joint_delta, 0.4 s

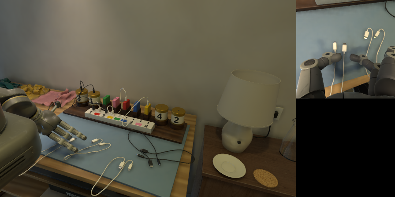R joints -99 83 -52 131 -44 -30 -117, 448 176 64, 50 -20 -84, -26 -96 7, 22, tips 0 -23 158, 30 122 159, 0 22 160, -30 124 157. Torso joints 976. Base. Camera -74 -423 627, 84 30 -45, 36 -93 4

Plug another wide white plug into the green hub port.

R501503502497504498500499t500500500i500503497m500500501r500500500
